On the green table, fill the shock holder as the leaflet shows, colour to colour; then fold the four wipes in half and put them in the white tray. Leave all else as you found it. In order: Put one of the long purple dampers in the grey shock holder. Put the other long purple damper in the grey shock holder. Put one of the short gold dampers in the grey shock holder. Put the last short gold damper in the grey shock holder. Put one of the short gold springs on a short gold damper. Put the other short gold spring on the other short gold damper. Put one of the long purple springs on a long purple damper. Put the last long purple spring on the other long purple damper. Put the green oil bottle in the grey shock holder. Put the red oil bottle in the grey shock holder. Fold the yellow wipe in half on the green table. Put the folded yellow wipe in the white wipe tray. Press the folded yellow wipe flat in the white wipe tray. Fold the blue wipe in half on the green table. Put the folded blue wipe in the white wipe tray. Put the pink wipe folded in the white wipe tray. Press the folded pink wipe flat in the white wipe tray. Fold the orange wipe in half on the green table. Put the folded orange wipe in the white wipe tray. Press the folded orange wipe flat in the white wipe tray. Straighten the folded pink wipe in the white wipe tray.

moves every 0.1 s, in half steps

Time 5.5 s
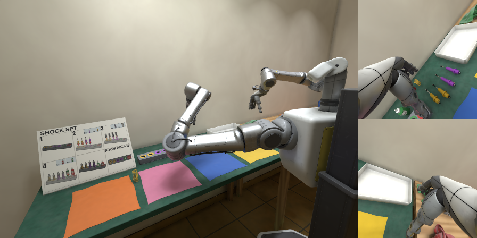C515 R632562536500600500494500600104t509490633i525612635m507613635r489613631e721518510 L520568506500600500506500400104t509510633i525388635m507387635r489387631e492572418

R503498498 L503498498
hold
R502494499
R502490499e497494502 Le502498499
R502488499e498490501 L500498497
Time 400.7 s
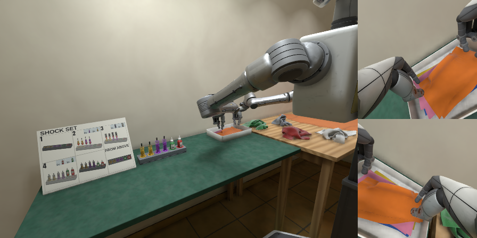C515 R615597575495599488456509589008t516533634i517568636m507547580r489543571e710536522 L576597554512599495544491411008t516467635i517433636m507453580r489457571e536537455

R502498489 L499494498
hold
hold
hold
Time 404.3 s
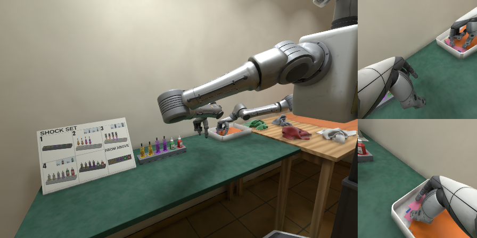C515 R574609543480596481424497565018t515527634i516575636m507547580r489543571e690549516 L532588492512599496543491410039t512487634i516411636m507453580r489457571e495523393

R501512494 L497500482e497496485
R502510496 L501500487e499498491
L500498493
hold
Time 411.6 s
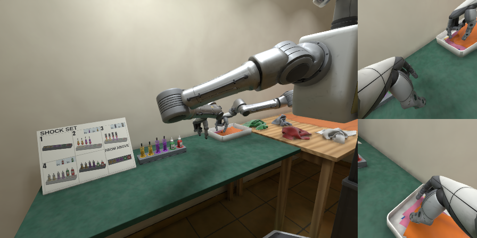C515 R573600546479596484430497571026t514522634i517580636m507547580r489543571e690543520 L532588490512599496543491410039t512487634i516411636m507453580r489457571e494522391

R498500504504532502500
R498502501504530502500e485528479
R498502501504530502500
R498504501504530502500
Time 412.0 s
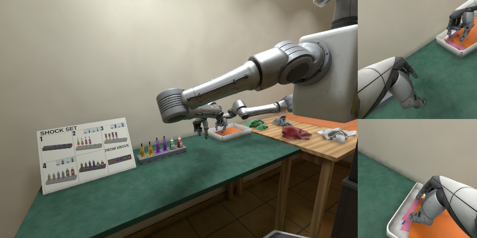C515 R572600548475596492449494586026t514522634i517580636m507547580r489543571e687550515 L532588490512599496543491410039t512487634i516411636m507453580r489457571e494522391

R498504501504530502500
R498506501504528502500
R495512504504526502500
R495518504506522501500
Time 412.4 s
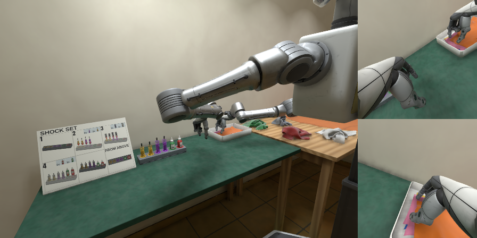C515 R571603549472596499468491594026t514522634i517580636m507547580r489543571e682556509 L532588490512599496543491410039t512487634i516411636m507453580r489457571e494522391

R494522502
R496522501
R500520500500500500500
R500518500
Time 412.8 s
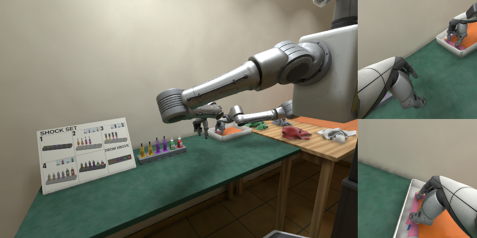C515 R570608549473596501470490595026t514522634i517580636m507547580r489543571e679559506 L532588490512599496543491410039t512487634i516411636m507453580r489457571e494522391

R500514500
R499508498
R502504499
hold
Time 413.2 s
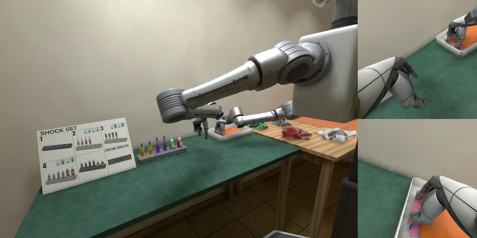C515 R570610549473596501470490595026t514522634i517580636m507547580r489543571e678559505 L532588490512599496543491410039t512487634i516411636m507453580r489457571e494522391

hold
hold
R502500499500502500500
R502504499500504500500
R503506498498506501500e493500500
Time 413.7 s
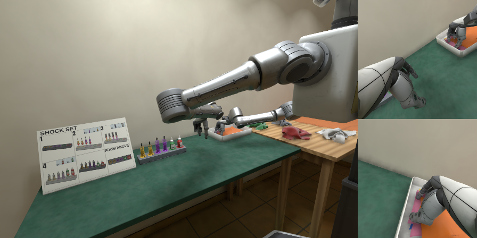C515 R570611549473596502472491596026t514522634i517580636m507547580r489543571e678560504 L532588490512599496543491410039t512487634i516411636m507453580r489457571e494522391

R503506498498506501500
R503504500500506500500
R503506498
R503506498500504500500
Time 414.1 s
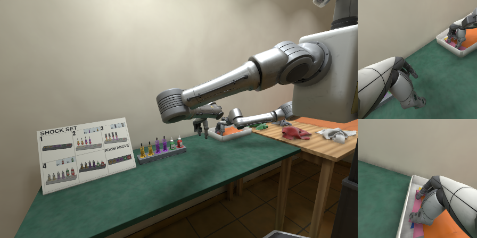C515 R570612549473596502476491597025t514522634i517580636m507547580r489543571e677560504 L532588490512599496543491410039t512487634i516411636m507453580r489457571e494522391

R503504498500504500500
Ri499500500
hold
hold
R502502499500500500500i504511500
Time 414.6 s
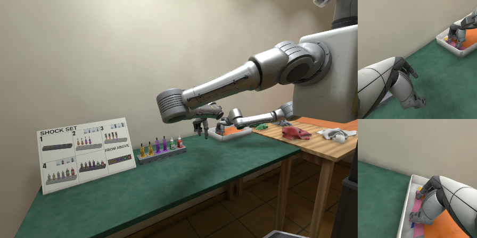C515 R570612549473596502477491597025t514523634i516580636m507547580r489543571e677561504 L532588490512599496543491410039t512487634i516411636m507453580r489457571e494522391

hold
Ri504511500
Ri505511500
Ri505509500
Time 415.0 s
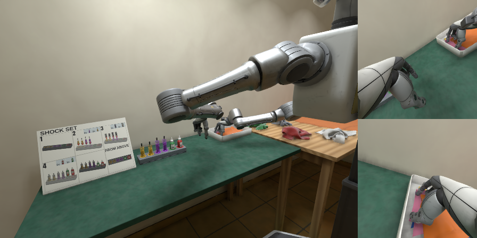C515 R570612549473596502477492597032t514523634i522595636m507547580r489543571e677561504 L532588490512599496543491410039t512487634i516411636m507453580r489457571e494522391

hold
hold
hold
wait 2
R503502500494502499500
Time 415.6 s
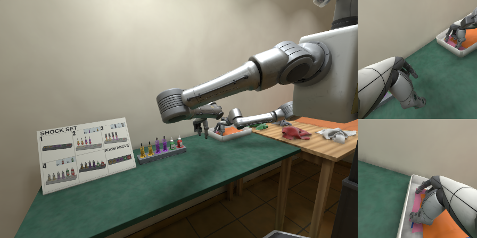C515 R570612549473596501478492597034t514523634i525599636m507547580r489543571e677561504 L532588490512599496543491410039t512487634i516411636m507453580r489457571e494522391

R501504502490502497500
R501502502494502499500
hold
R503500498500500500500
hold
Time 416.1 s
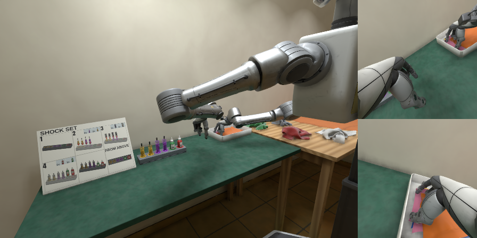C515 R570613549474597498479497598035t514523634i525600636m507547580r489543571e675560504 L532588490512599496543491410039t512487634i516411636m507453580r489457571e494522391

hold
Ri500504500
Ri499501500
Ri499501500
Ri499501500
hold
hold
Ri500502500
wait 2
Ri500502500
hold
Ri500502500
Ri500502500
Ri500502500
R502496499i501503500
R502490499
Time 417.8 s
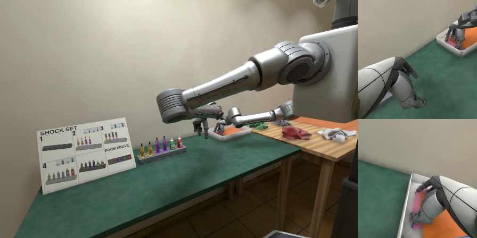C515 R570612549474597498479497598039t514522634i525607636m507547580r489543571e675560504 L532588490512599496543491410039t512487634i516411636m507453580r489457571e494522391

R503484500i500504499
R504478499i500504499
R503474498i500504499
R503470500
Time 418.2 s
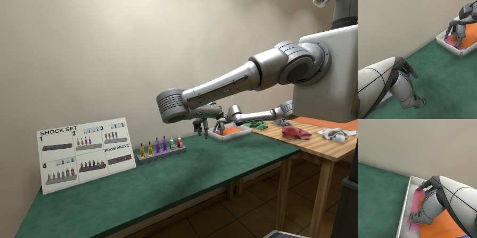C515 R570608549474597498479496598042t514522634i525611635m507547580r489543571e676559505 L532588490512599496543491410039t512487634i516411636m507453580r489457571e494522391

R503466500i500502500
R506464501i500502499e503484515
R510464500i500503499
R516466501500498497500i500503499
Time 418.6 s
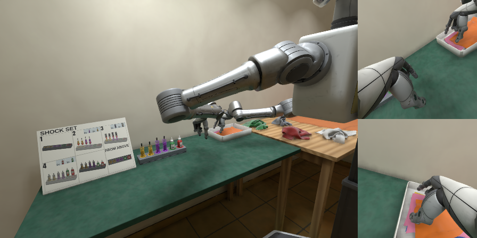C515 R571600550474597498479496598043t514522634i525614634m507547580r489543571e678557508 L532588490512599496543491410039t512487634i516411636m507453580r489457571e494522391

R520470500500494497500i500500501
R524472500502492496500i500501500
R528474497502492493500
R529476496501492492500
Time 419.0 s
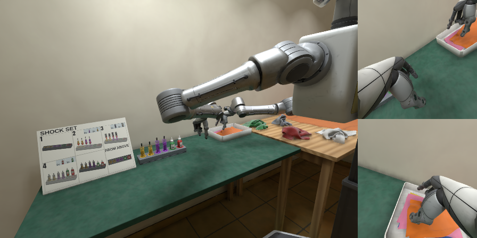C515 R577595549478598498473496596044t514522634i525615634m507547580r489543571e682554511 L532588490512599496543491410039t512487634i516411636m507453580r489457571e494522391

R530478498501494494500
R532480496501496494500
R534482495500498493500
R532482496500502493500e517486513
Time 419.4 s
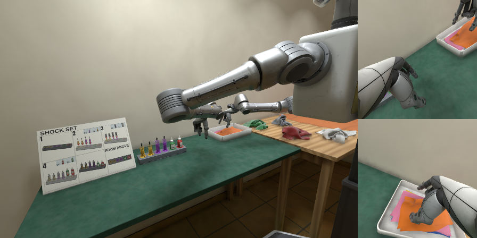C515 R583591549483599498471497595044t514522634i525616634m507547580r489543571e687552513 L532588490512599496543491410039t512487634i516411636m507453580r489457571e494522391

R532484496500504493500
R534484495500504493500
R535486494498506494500
R534488492499508496500
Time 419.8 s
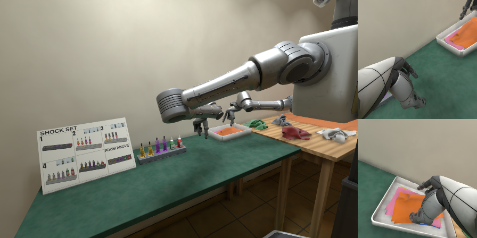C515 R590588548487599498475498597044t514522634i525616634m507547580r489543571e691551514 L532588490512599496543491410039t512487634i516411636m507453580r489457571e494522391

R530490493499510496500
R528494494498510494500
R524496495499508496500
R519496496499506496500
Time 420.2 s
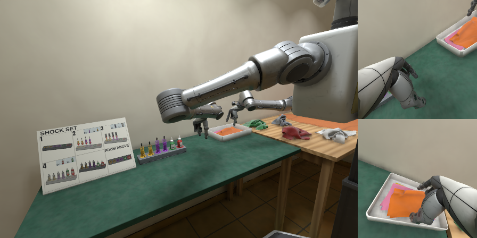C515 R596587547490600499481500598044t514522634i525616634m507547580r489543571e694551514 L532588490512599496543491410039t512487634i516411636m507453580r489457571e494522391

hold
hold
R502498499
hold
R503498498t497480500i493487502 Lt500502500i500499500
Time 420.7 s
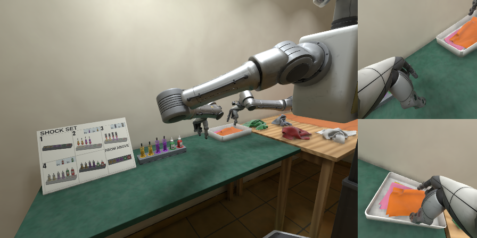C515 R597587546492600498482500598044t514521634i525616634m507547580r489543571e694551514 L532588490512599496543491410039t512487634i516411636m507453580r489457571e494522391

R508496494t496477500i492488502 L501496494t499505500i500495500
R515496489t496476499i492494501 L500494490t499508500i500492500
R519494486498498501500t498484499i497505499 L498494487t498510500i500490500
R523494483497496500500t498489499i499507499 L497494485t498511500i500489500
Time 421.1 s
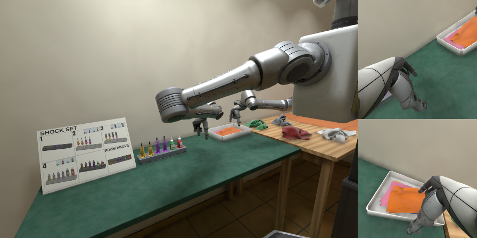C515 R599586544491600498481501598069t509493634i516609635m507547580r489543571e696552513 L531587488512599496543491410053t511496634i516402636m507453580r489457571e494521389

R524494482 L497492482499500498500t498511500i500489500
R527494480497496500500e524494502 L496490481t498511500i500489499
R531492478497494500500 L495490479497500500500t499509499i500492498
R534492475496496498500 L495490476i500496499
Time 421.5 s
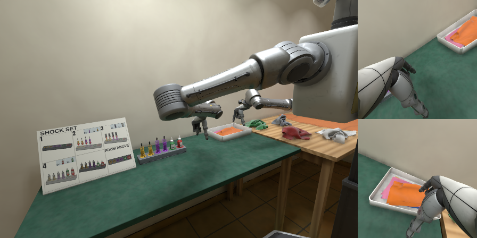C515 R605585539492600496478503597074t509489633i516612634m507547580r489543571e702551513 L530586483512599494543489410072t509509633i516390635m507453580r489457571e493518386

R534492472496496498500 L494490475
R536492471496494498500 L494490475499500498500
R534492472 L492490476497500500500
R536492474497496500500 L494490475
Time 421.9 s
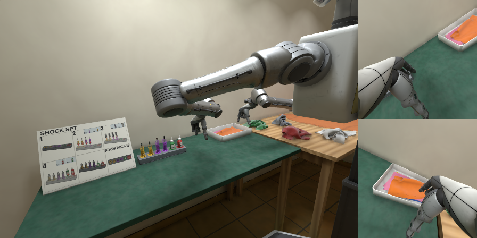C515 R612583533493600493475505597074t509490633i516612634m507547580r489543571e709552511 L528584478513599493543488410074t509510633i516388634m507453580r489457571e492514381

R536492474494494499500 L494490475497500500500
R537492473494494499500e533492498 L494490475
R534492472496496498500e530492498 L494490475499500498500
R534492472496496498500e529492496 L494490475
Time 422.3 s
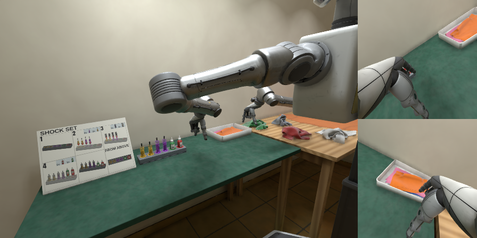C515 R620582527494599490471508595074t509490633i516612634m507547580r489543571e717551510 L526582473514599492543487411074t509510633i516388634m507453580r489457571e491510376

R534492472497496500500 L492490476497500500500
R534492475497496500500 L493490478
R529492479496496498500 L496490481
R527494480496496498500 L496492481499500498500
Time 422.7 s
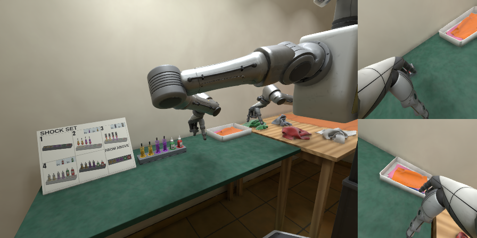C515 R626580522495599487468510594074t509490633i516612634m507547580r489543571e723550508 L525580468514599491543486411074t509510633i516388634m507453580r489457571e491505371

R523494481497496500500 L497494482
R520494483497496500500 L497494485
R518496487 L496494488498500501500
R513496491 L499494491
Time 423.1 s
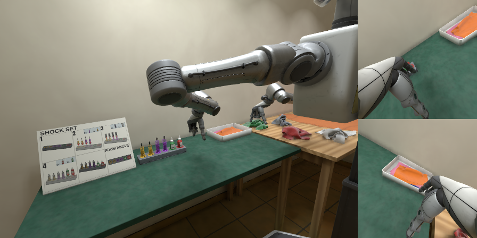C515 R630579519496599486466512593074t509490633i516612634m507547580r489543571e728549507 L523579465514598490543485411074t509510633i516388634m507453580r489457571e491502369

R508498494 L501496494
hold
hold
hold
R502498499500498500500
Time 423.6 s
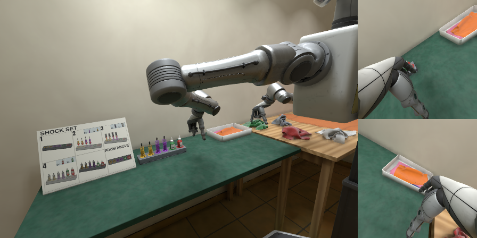C515 R631579518496599486466512593074t509490633i516612634m507547580r489543571e728549507 L523579465514598490543485411074t509510633i516388634m507453580r489457571e491501368

hold
R503498500500500500500
hold
hold
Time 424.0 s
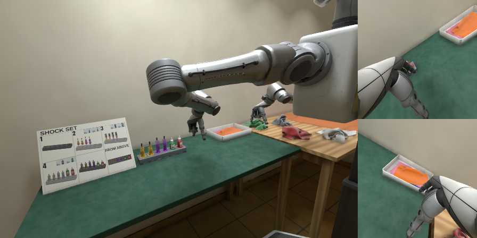C515 R631579518496599486465512593074t509490633i516612634m507547580r489543571e728549507 L523579465514598490543485411074t509510633i516388634m507453580r489457571e491501368

hold
hold
hold
hold
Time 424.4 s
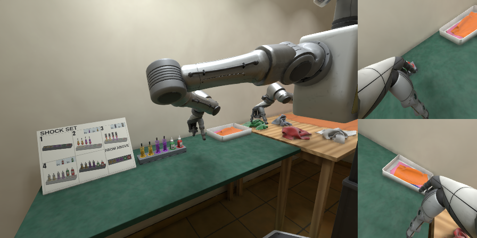C515 R631579518496599486465512593074t509490633i516612634m507547580r489543571e728549507 L523579465514598490543485411074t509510633i516388634m507453580r489457571e491501368

done
